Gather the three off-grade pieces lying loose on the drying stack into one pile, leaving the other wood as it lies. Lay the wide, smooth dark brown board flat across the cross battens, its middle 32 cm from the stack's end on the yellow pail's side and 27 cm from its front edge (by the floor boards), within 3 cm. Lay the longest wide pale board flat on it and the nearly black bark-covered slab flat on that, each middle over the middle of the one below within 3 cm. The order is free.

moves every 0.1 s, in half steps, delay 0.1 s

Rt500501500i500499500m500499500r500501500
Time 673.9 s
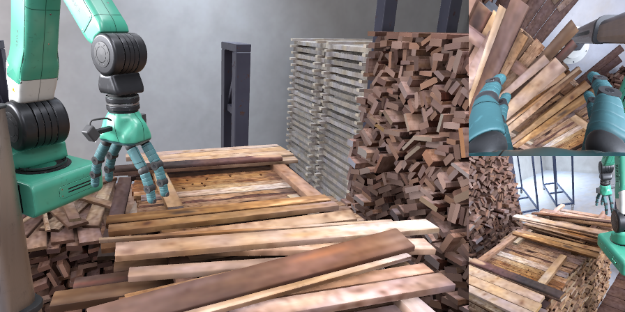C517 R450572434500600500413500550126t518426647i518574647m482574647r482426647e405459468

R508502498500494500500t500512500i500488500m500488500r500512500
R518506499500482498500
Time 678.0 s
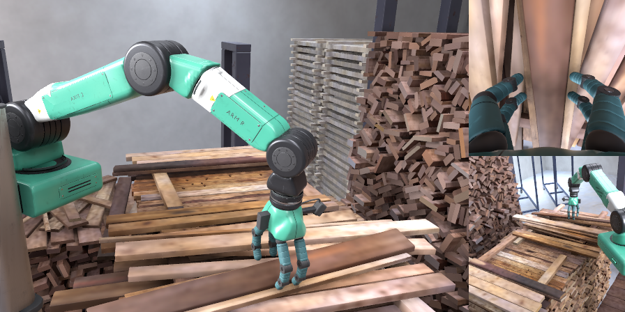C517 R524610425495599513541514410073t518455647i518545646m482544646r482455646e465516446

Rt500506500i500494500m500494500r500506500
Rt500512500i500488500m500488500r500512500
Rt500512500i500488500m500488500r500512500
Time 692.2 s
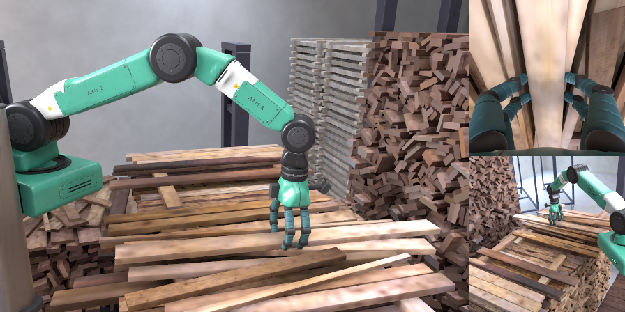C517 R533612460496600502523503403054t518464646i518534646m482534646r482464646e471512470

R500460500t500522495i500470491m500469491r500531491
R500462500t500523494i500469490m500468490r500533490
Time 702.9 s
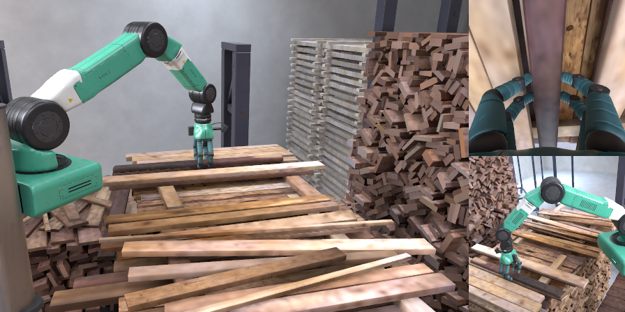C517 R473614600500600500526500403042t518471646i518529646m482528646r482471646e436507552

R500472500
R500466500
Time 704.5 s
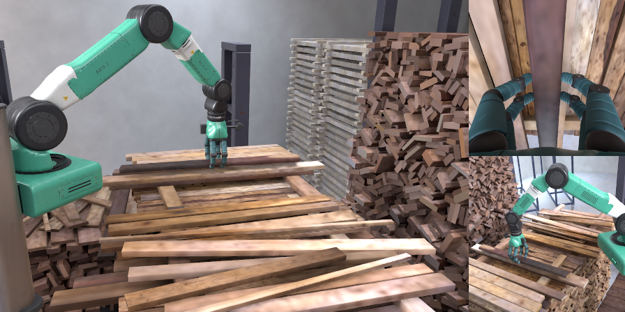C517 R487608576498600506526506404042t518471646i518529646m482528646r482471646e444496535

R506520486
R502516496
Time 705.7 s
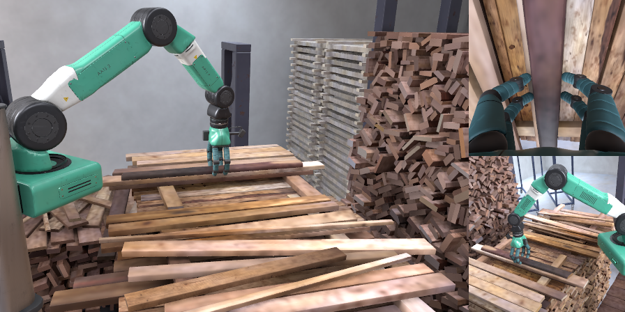C517 R488612574498600506526506404050t518467646i518533646m482532646r482468645e446498535

hold
Rr500497501
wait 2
R498486500t500489500i500512500m500513500r500483501
R498466500t500481500i500520500m500521500r500472500
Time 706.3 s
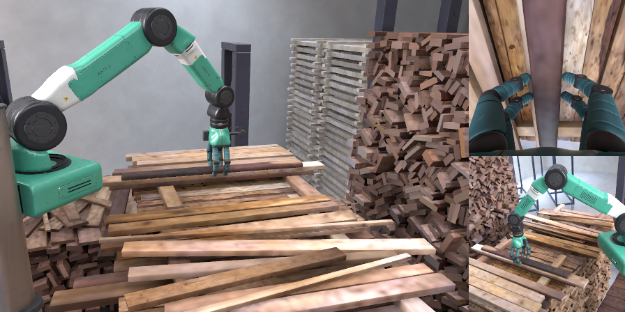C517 R488611574498600506526506404050t518466646i518533646m482532646r482467646e446497535

R496440498t500482500m500519500r500479500
R494422496r500491500
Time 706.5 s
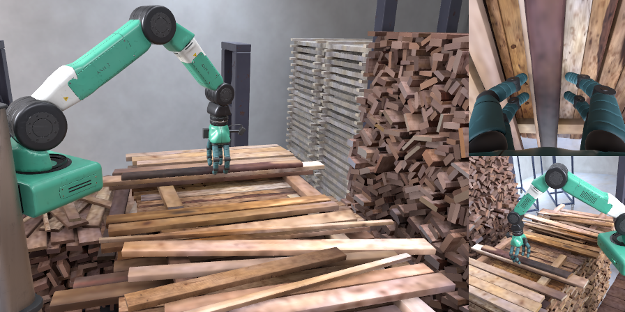C517 R488607574498600506526506404075t518454647i518545647m482546647r482450647e444494533

R486412492r500501500
R482412487i500502500
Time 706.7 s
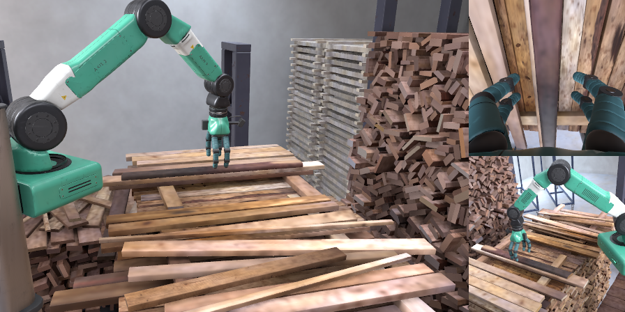C517 R487598573498600506526506404088t518447647i518552647m482552647r482445647e440488531

R482422485
R484436487500500500500
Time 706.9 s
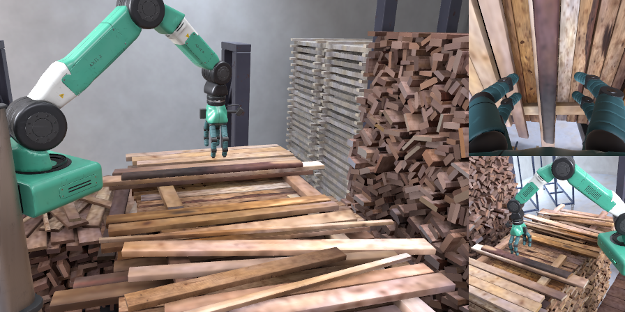C517 R485589572498600506526506404089t518447647i518552647m482553647r482446647e436483528

R488456492
R492470494
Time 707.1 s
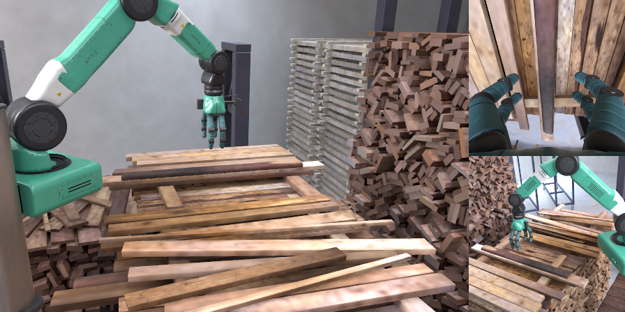C517 R483582570498600506526506404090t518447647i518553647m482553647r482447647e434480526

R496484496
hold
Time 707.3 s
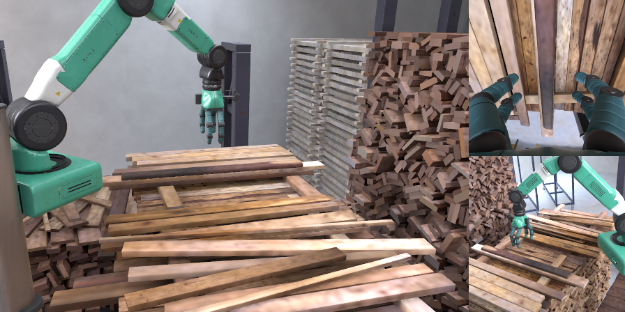C517 R482580570498600506526506404090t518447647i518553647m482553647r482447647e433479525

hold
hold
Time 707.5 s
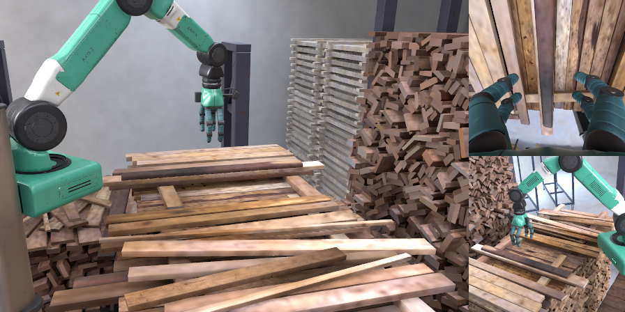C517 R482579570498600506526506404090t518447647i518553647m482553647r482447647e433479525

hold
hold
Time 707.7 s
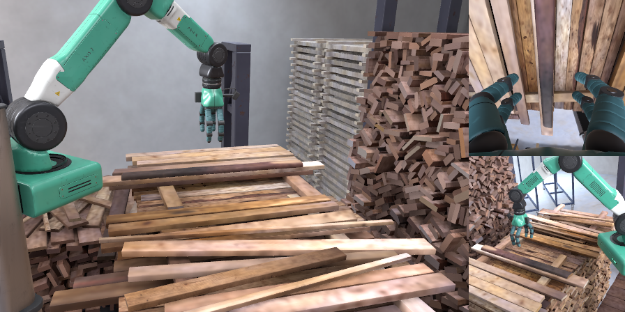C517 R482580570498600506526506404090t518447647i518553647m482553647r482447647e433479525

hold
hold
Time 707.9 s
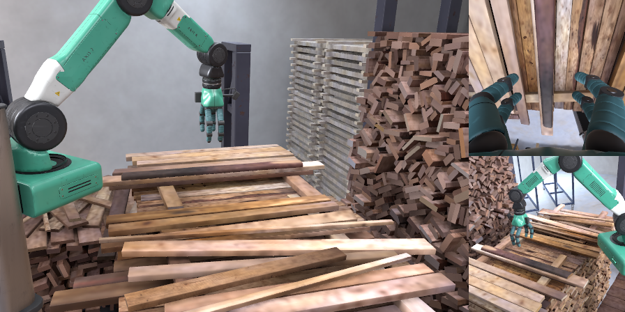C517 R482580570498600506526506404090t518447647i518553647m482553647r482447647e433479525

hold
hold
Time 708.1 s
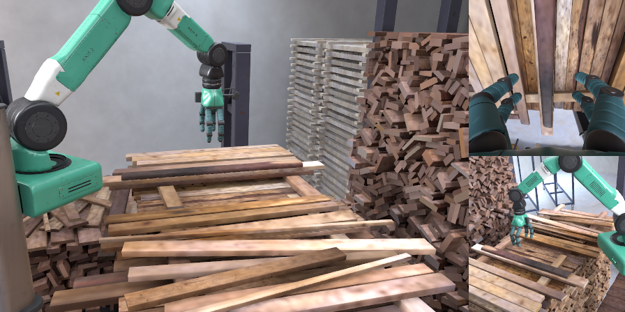C517 R482580570498600506526506404090t518447647i518553647m482553647r482447647e433479525

done
